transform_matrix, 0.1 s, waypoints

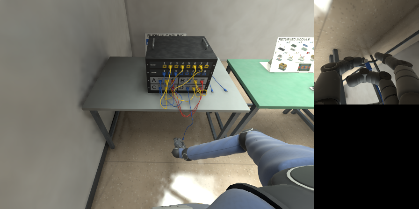R 681 -391 405, 60 -44 -67, 79 44 42, 3, tips 0 -22 169, 15 31 178, -15 -25 119. Base. Head -14 46. Camera 133 -26 1571, 67 -16 -72, -24 -97 0
matrix: -0.108 0.794 0.599 0.681 0.783 0.439 -0.440 -0.391 -0.612 0.421 -0.669 0.405; gripper: 0.003; thumb: 0.000 -0.022 0.169; index: 0.015 0.031 0.178; middle: -0.015 -0.025 0.119
base: 0.000 0.000 0.000
head: -0.239 0.806

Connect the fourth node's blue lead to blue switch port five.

matrix: -0.109 0.794 0.599 0.678 0.783 0.439 -0.440 -0.401 -0.612 0.421 -0.669 0.415; gripper: 0.002; index: 0.015 0.030 0.179
base: 0.000 0.001 0.000
head: -0.238 0.806
